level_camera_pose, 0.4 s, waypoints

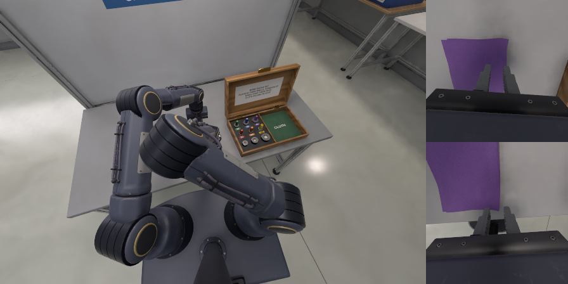R -18 704 316, 0 100 1, 95 0 31, 25. L -84 705 530, 0 100 0, 99 0 13, 22. Base. Head -9 60. Camera 779, 0 87 50, 100 0 0
R496676329500600501595500531025 L479676382500600500599500513022 B500500500 E500500

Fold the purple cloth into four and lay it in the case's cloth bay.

R499674337500600500572500569040 L466674373501600500595499469040
